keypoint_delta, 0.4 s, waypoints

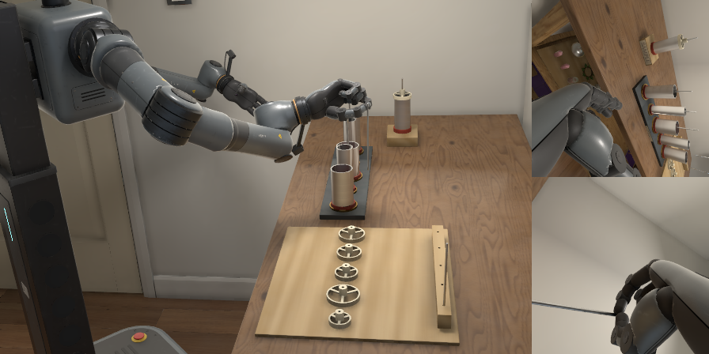R 190 528 1527, 86 1 -51, 48 -36 80, 0, tips 17 37 107, 24 50 109, 6 44 67, -13 41 60. L -87 684 2090, 28 -3 -96, -71 -68 -18, 96, tips 17 13 122, 29 -106 123, 6 -107 125, -18 -107 121. Base. Camera 821, -3 41 91, 100 8 0

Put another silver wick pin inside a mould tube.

R454482640511499518508499520t501503499i500496498m500500500r500500500 L500500500 B500500500
